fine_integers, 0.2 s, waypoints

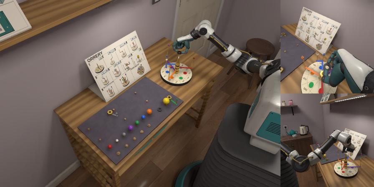R 544 -418 993, 0 37 -93, 100 0 0, 12, tips 17 27 107, 18 65 108, 7 44 67, -10 42 59, -22 40 54. Base. Camera 218 726 1902, 31 -59 -75, -88 -47 0
54409,-41810,99265,-20091,-20143,-3902,1247,1729,2697,10686,1790,6521,10803,653,4367,6652,-972,4181,5931,-2173,4039,5389,0,0,0

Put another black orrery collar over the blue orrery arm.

54331,-41797,98467,-20094,-20141,-3897,876,1674,2955,10547,1845,6132,10658,651,4363,6658,-980,4185,5932,-2153,4026,5312,-1,-2,0
